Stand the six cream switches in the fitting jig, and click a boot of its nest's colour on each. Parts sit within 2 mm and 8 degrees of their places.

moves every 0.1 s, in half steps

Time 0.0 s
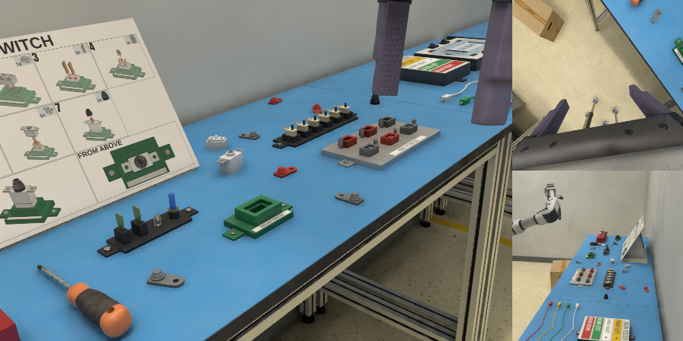C524 R529529345488599488467507594110e575504426

R500500500500500500460
R502504513500500500460
R505508534500500500460
R508516566500502500500
R510524596500506503460
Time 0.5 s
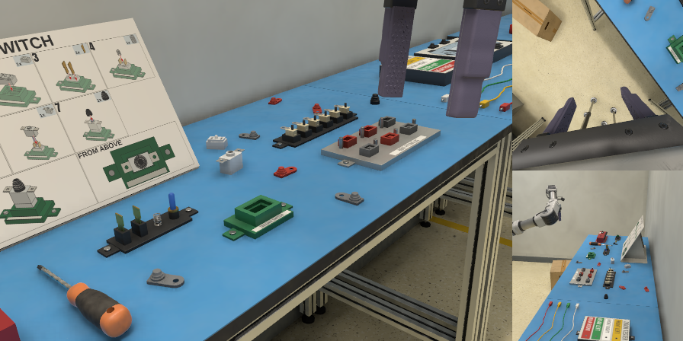C524 R530531355487598488468507595074e579507431

R511530618499510506460e582532579
R513532627497516507460e603518578
R513532631499522508460e610518571
R513532631500526510473e606532561
R512532632501528512500
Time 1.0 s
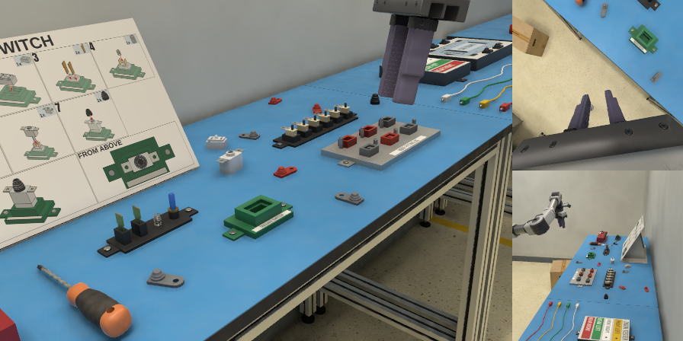C524 R533540389478597490485507599027e605514451

R512532632501528512500
R512532632501526512500
R512532632501526512500
R512532632504528512500
R512530632504528512500
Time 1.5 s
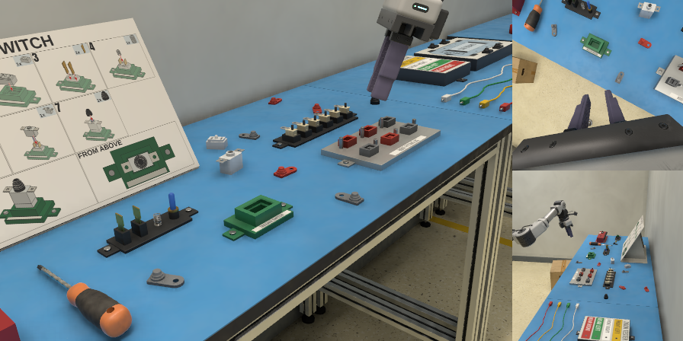C524 R536548424465594498510505599027e630526459

R512530632504528512500e571542506
R513532634505528511500e568542502
R513532634505528511500e559538499
R513532634505528511500
R513530634505528511500
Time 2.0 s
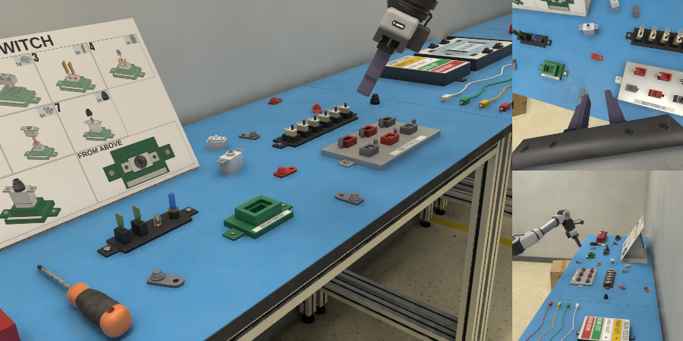C524 R540557459457590511534504594027e647536460

R513534634507528510500
R514530635510528510500
R516532634510526510500
R514530635507526510500
R514530635507528510500
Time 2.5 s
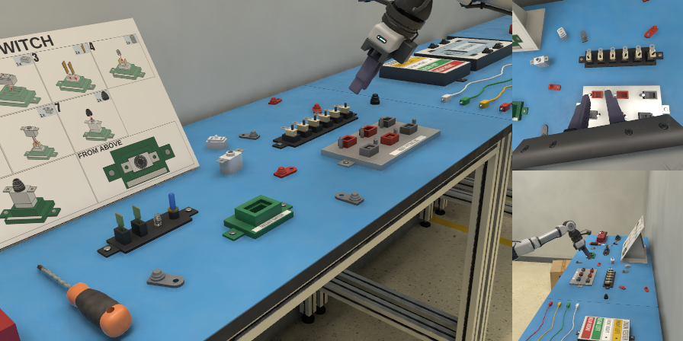C524 R544565495455585528555502583027e654542459

R513530634509528509500
R513530634510526507500
R512532629509520506500
R510534623506514505500
R504530598505508504500
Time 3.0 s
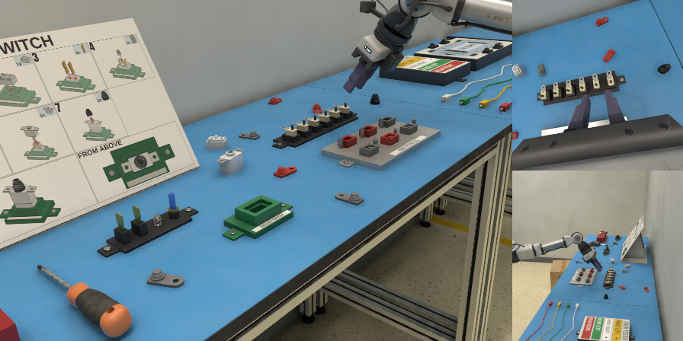C524 R548574528457581540570501572027e650546459

R498526568
R493516535
R494506512
R496500501
hold
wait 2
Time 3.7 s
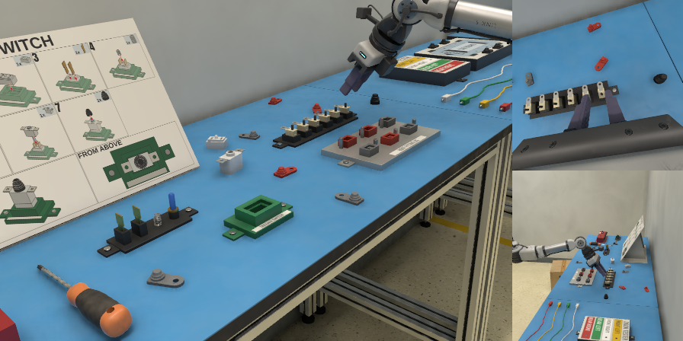C524 R547577535457580542570501571027e645547459

R498510504
R497522510
R493536515
R493542517
R491540514
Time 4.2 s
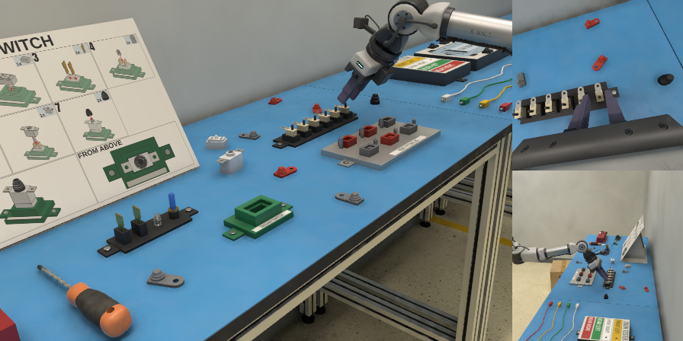C524 R546583537457580542570501571027e643549459

R490530510
R494516505
hold
hold
R500498500500500500473
hold
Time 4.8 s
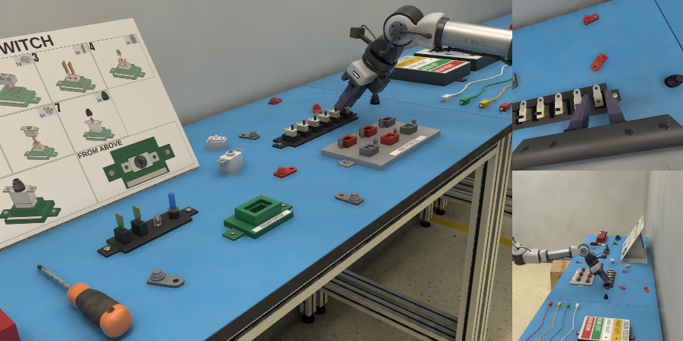C524 R545587539457580542570501572027e641551459

hold
hold
hold
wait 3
R500486500
R500472500500502500500
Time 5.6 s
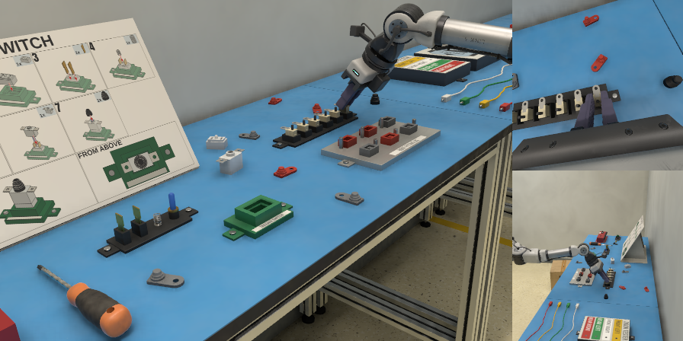C524 R545586539457580542570501571013e641550459

R504460495500508500500
R511458487500516500500
R521464478500534500500
R530472466500552500500
R536482457500564500500e513490501
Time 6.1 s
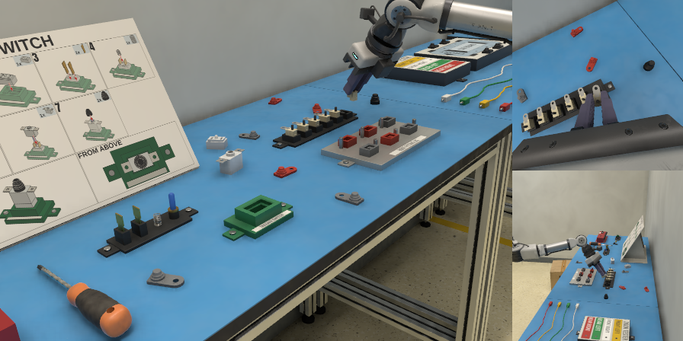C524 R549576533470579553588501548013e644545460

R540488454499570498500e500494500
R542496452497572500500
R543496450500572500500
R544500448500572500500
R543502447499572498500e470484502
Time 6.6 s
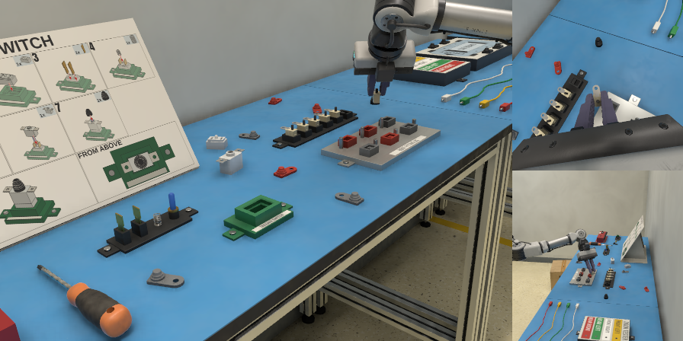C524 R560575520507580560599502486013e642544460

R542504445499572498500e472460503
R543504444499570498500e474440504
R544508441497568500500
R542514442497562500500
R530522456497542500500
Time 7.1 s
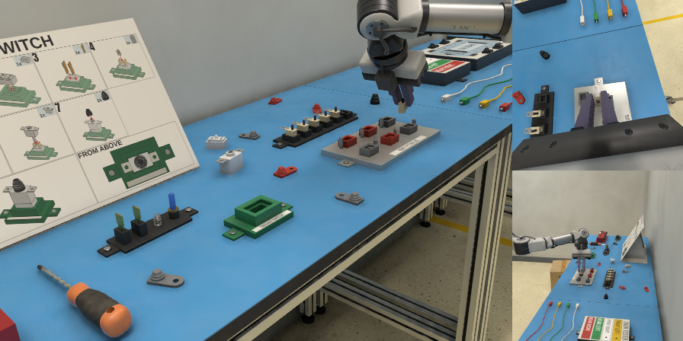C524 R571577505539580546575501434013e636537460

R517526473499520498500
R509518489
hold
R500500500
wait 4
R498500501
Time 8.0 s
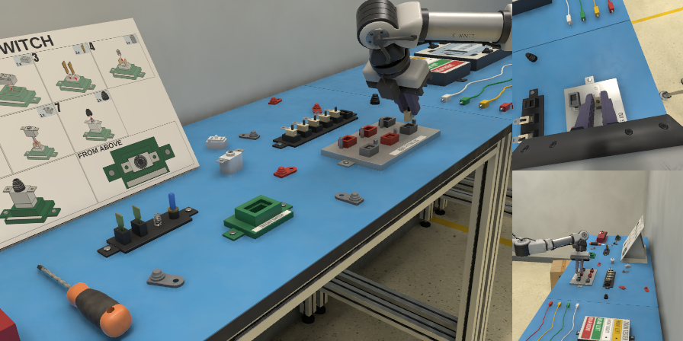C524 R573580503542580544572501430013e636540460

hold
hold
hold
R502504499500502500500
R500510497e500498500
R500516497e500496500
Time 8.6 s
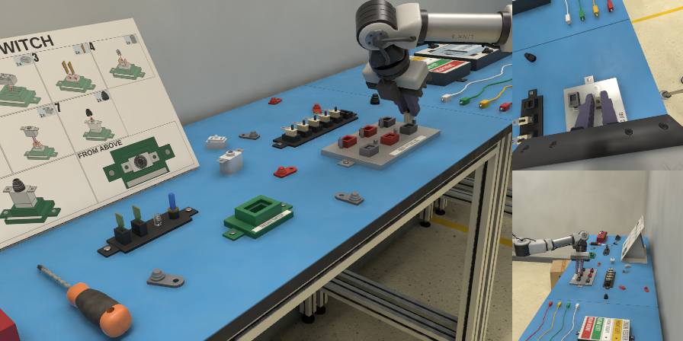C524 R572581503542580543571501430013e636540460

R502516499e498490501
R500516500e501488504
R500514500e503488500
R500512500498500501500e498486501
R500508500e500490500
